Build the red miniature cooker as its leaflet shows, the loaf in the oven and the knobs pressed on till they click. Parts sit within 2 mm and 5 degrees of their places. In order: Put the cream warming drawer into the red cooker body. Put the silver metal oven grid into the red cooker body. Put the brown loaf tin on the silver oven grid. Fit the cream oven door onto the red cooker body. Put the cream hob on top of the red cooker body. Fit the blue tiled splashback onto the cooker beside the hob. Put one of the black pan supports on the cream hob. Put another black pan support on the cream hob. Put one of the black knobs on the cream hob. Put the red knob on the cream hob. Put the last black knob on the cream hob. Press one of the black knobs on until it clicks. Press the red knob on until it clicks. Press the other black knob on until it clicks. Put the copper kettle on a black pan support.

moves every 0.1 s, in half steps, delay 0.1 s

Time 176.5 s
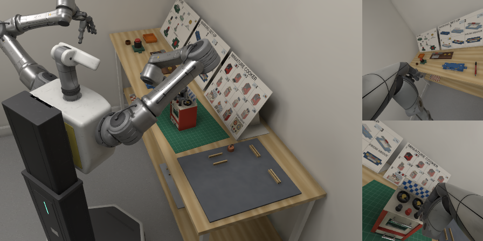C539 R506746586517598505596482522000t522548587i519551634m506547580r489544571e526654530 L389693649500600500469500405104t509510633i525388635m506387635r489387631e299677618

R502490495
R500484496
R498486496
hold
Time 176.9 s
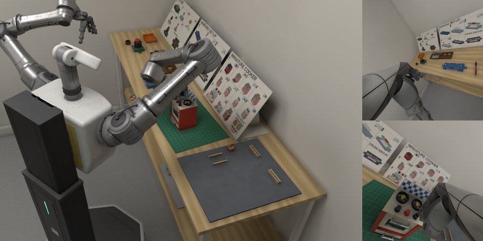C539 R507744586516599504596483522000t522548587i519551634m506547580r489544571e526653528 L390693650500600500469500405104t509510633i525388635m506387635r489387631e299677617

hold
hold
hold
hold
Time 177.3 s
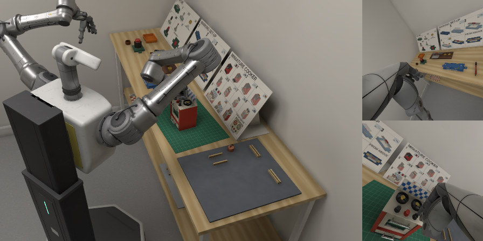C539 R506744586516599504596483522000t522548587i519551634m506547580r489544571e526652528 L390693650500600500469500405104t509510633i525388635m506387635r489387631e299677617

R501498497
R500500500
R501510502
R502518499
R501520497e497508513
